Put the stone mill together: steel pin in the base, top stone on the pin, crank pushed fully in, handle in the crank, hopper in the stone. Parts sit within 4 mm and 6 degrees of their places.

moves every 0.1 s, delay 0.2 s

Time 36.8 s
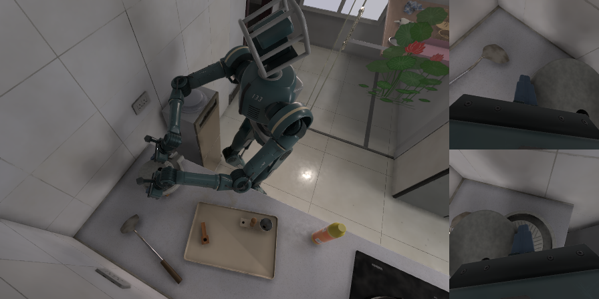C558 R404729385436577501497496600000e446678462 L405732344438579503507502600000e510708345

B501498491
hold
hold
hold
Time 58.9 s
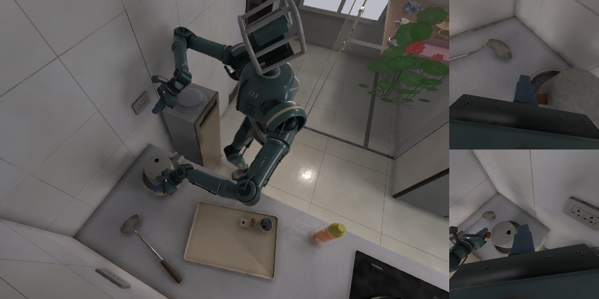C558 R417681414431564466456500590000e447648508 L416741342426564480473500596000e520685319

L514502503501487499500
L514502504501488499500
L515502506500488499500
L517502508500488499500
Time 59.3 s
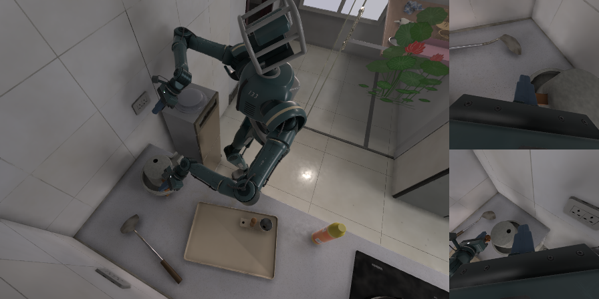C558 R417681414431564466456500590000e447648508 L422741343431564466455500589000e520687320

L523502513500490499500
L527502518500494499500
L528503524501497499500
L526503528
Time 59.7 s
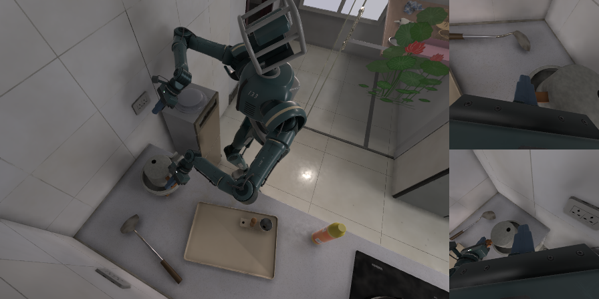C558 R417681414431564466456500590000e447648508 L431741348437564456443500582000e519690321

L523504533e493505507
L518504535500501499500e488506512
L513504537e483506517
L508505539e477501521
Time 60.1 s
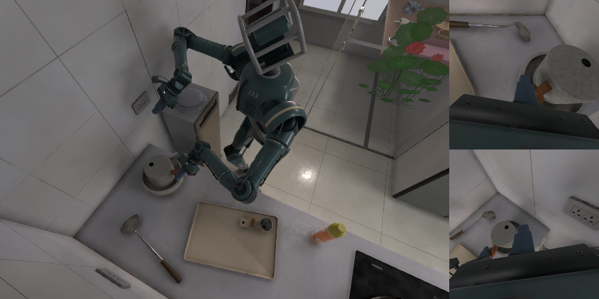C558 R417681414431564466456500590000e447648508 L440741361437564455442499581000e517692324

L502505540e471494525
L496504540e468488529
L491504538e468485532
L486504537e469482534
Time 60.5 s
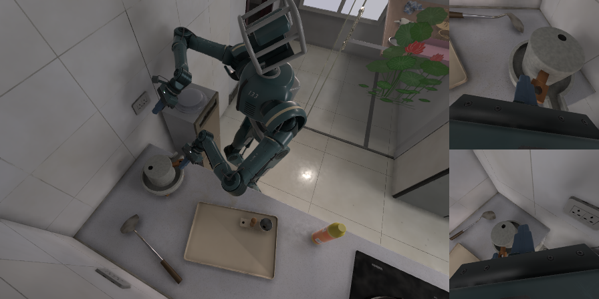C558 R417681414431564466456500590000e447648508 L441742377437564455442500581000e505691334

L482502534e472482536
L478501532e476483536
L474500529e482491534
L471500525e487498531
